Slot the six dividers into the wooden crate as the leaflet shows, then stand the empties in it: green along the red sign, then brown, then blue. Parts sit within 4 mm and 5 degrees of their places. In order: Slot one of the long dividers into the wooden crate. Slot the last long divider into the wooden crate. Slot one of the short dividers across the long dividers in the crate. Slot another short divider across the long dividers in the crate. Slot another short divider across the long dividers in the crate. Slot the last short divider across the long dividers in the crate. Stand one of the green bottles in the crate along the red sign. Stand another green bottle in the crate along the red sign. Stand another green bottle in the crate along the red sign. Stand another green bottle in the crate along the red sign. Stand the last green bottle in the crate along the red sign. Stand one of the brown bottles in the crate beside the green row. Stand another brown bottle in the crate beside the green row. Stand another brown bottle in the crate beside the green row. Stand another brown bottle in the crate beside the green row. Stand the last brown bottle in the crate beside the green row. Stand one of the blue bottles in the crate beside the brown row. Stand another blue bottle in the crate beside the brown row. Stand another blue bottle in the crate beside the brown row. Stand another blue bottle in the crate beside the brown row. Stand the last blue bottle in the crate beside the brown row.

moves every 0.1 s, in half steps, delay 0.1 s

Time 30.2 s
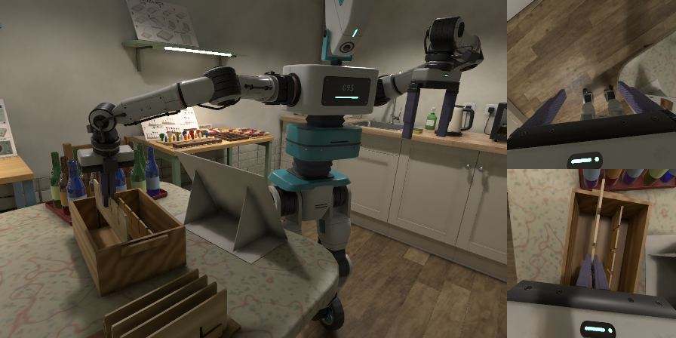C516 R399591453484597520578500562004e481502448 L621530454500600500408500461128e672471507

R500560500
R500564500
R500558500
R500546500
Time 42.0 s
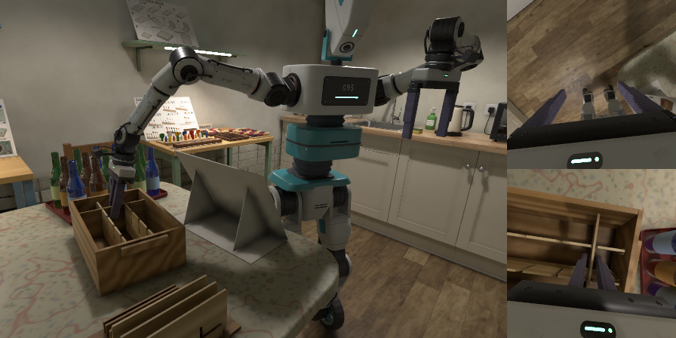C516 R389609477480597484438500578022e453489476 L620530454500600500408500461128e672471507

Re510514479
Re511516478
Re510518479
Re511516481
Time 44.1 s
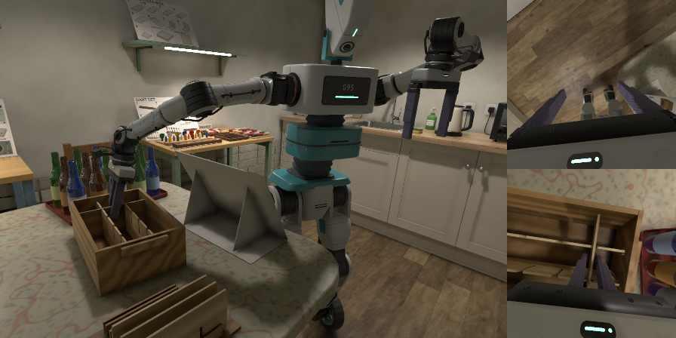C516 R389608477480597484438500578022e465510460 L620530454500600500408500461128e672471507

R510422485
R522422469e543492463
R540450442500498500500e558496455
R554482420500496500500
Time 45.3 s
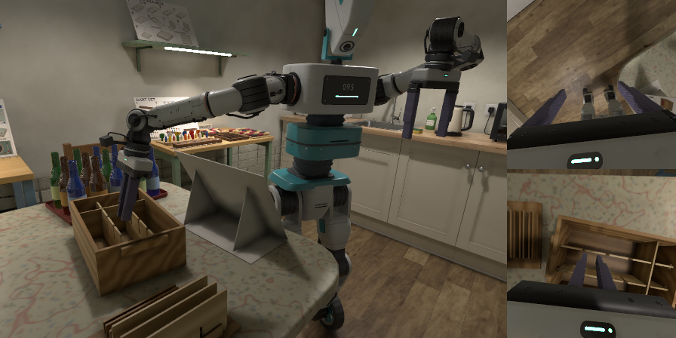C516 R418591433481597483433500575022e505505439 L620530454500600500408500461128e672471507

R559500411
R559500411500496500500
R558502412500496500500
R559504414498496499500
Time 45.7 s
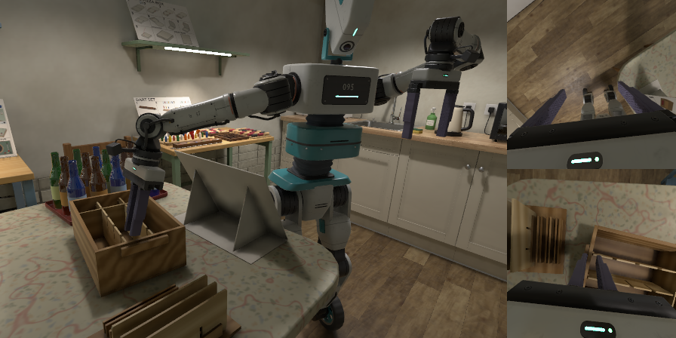C516 R432591414481597483432499573022e517506438 L620530454500600500408500461128e672471507

R559506414498496499500
R559508414500496500500
R559510411500496500500
R559510411499496502500
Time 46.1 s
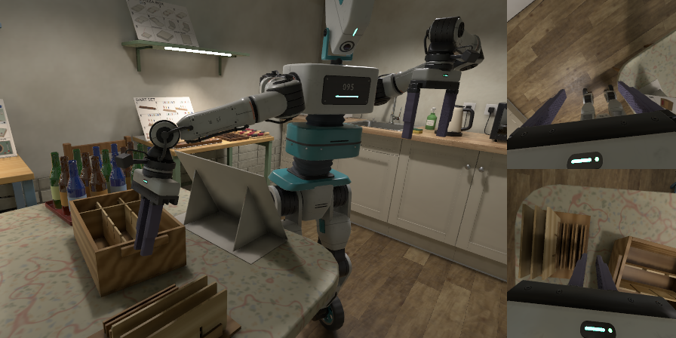C516 R445592395482597482430500571022e523509438 L620530454500600500408500461128e673471507

R556510417499496502500
R552510421498496499500
R541508438
R527508457
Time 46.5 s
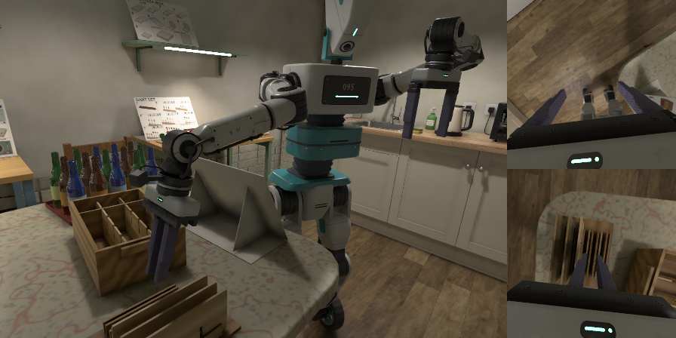C516 R458595375482597482428499569022e522513439 L620530453500600500408500461128e673471507

R517506475
R508504488
R502502494
hold
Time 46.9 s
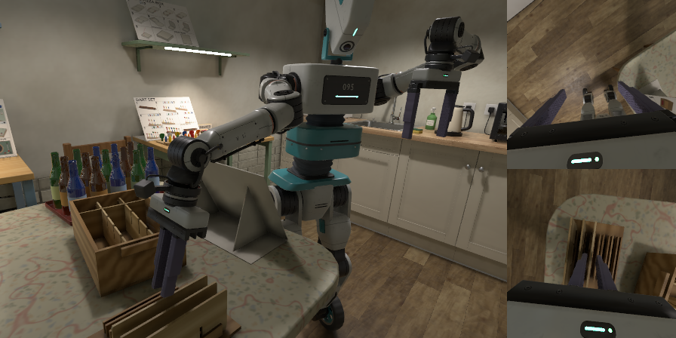C516 R460596372482597482428500569022e521514439 L620530454500600500408500461128e673471507

R500500500500498500500
hold
hold
R499526502
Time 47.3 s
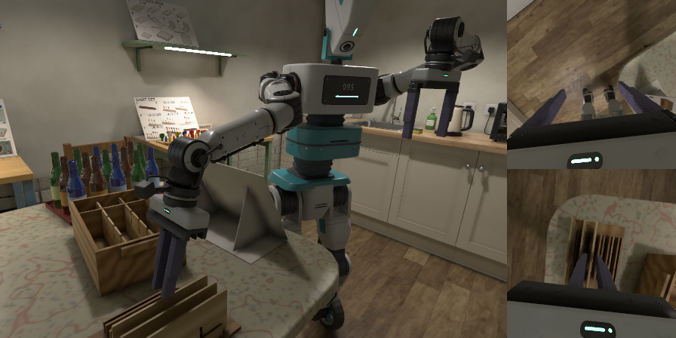C516 R460596372482597481427500568022e521514439 L620530454500600500408500461128e673471507

R499550502
R497558500
R501548498500498500478
R500530500
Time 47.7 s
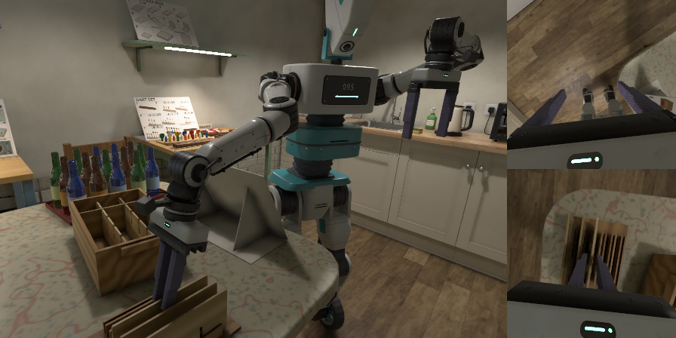C516 R460606372482597482427500568022e518520440 L620530453500600500408500461128e673471507

R500512500
hold
hold
hold
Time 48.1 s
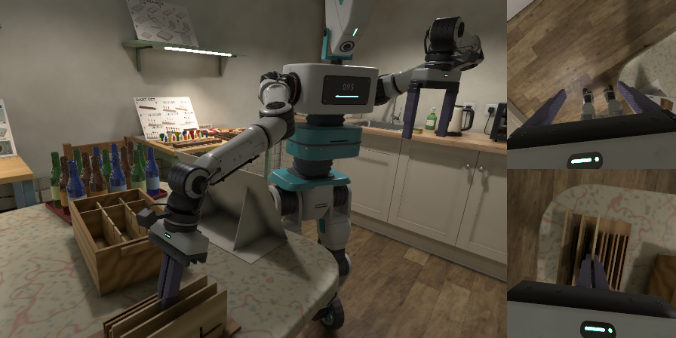C516 R460608372483597481427500568004e517521440 L620530454500600500408500461128e673471507

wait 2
R500470500
R499438502
R496412507500500500500
R490404518
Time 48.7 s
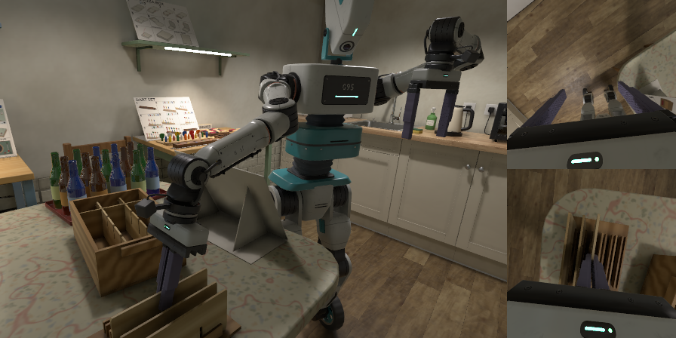C516 R460600372482597481427500568004e521514439 L620530453500600500408500461128e673471507

R473420543500502500500
R457444568500504500500
R448456579500504500500
R446462583503504500500
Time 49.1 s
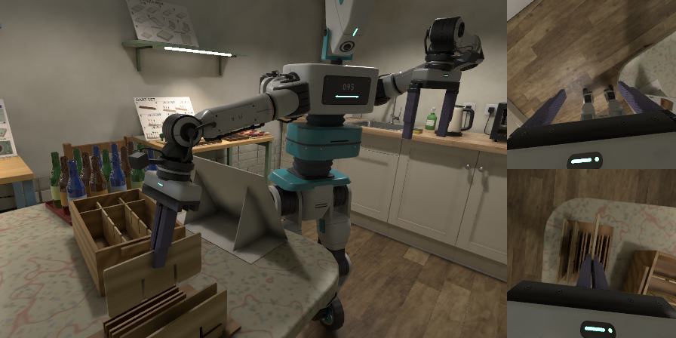C516 R451582385482596480428501569004e526503438 L620530454500600500408500461128e672471507

R445464585503506500500
R445464585
R445468585500504500500
R444472586500506500500
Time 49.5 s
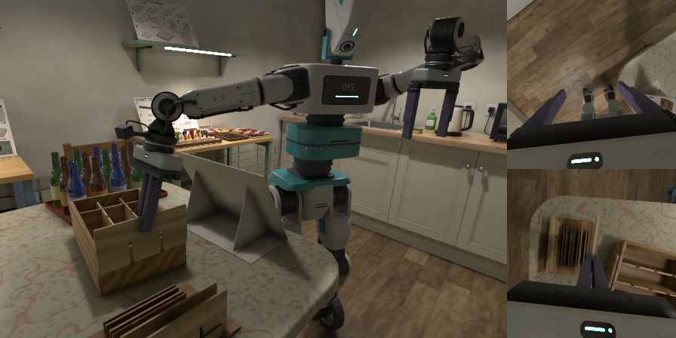C516 R441575402482596481430500571004e522497438 L620530453500600500408500461128e673471507

R444480586
R442488588503504500500
R441496589503506500500
R441498589
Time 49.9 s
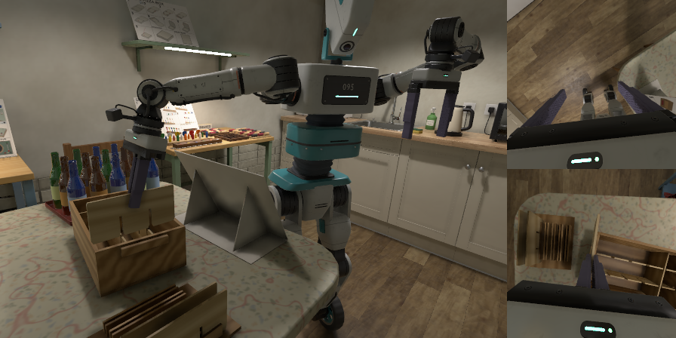C516 R428572421481597482433500574004e513493439 L620530454500600500408500461128e673471507

R441498589500504500500
R441500589500504500500
R443500591502504501500
R444500589502506501500
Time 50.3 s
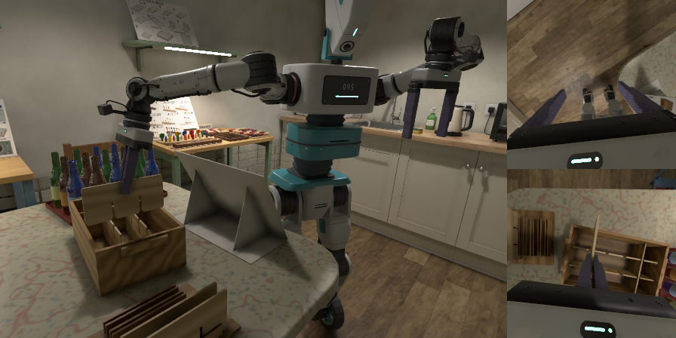C516 R415571440481597483435501576004e499492441 L620530454500600500408500461128e673471507

R445500585
R449500577499504502500
R460500561
R472500542502502501500
